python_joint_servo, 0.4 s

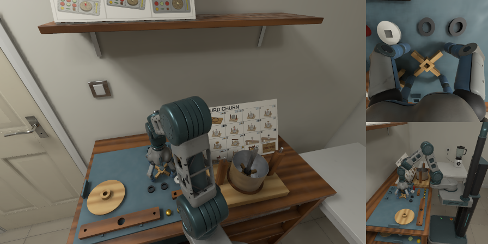R joints -15 -1 14 124 0 42 -29, 524 136 33, 0 0 -100, 70 71 0, 109, tips 0 -64 158, 64 0 158, 0 64 158, -64 0 157. Torso joints 583. Base. Head -13 38. Camera 24 144 708, 77 -18 -62, -23 -97 0
arm.servo_j([-0.270, -0.023, 0.238, 2.162, 0.000, 0.738, -0.499])
arm.gripper.move(0.109)
arm.move_thumb(0.000, -0.064, 0.158)
arm.move_index(0.064, 0.000, 0.158)
arm.move_middle(0.000, 0.064, 0.158)
arm.move_ring(-0.064, 0.000, 0.157)
torso.move(0.583)
base.move(0.000, 0.000, 0.000)
head.move(-0.229, 0.664)

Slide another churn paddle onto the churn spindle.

arm.servo_j([-0.269, -0.024, 0.246, 2.165, 0.001, 0.725, -0.499])
arm.gripper.move(0.102)
arm.move_thumb(0.000, -0.060, 0.158)
arm.move_index(0.059, 0.000, 0.158)
arm.move_middle(0.000, 0.060, 0.157)
arm.move_ring(-0.059, 0.000, 0.157)
head.move(-0.226, 0.663)
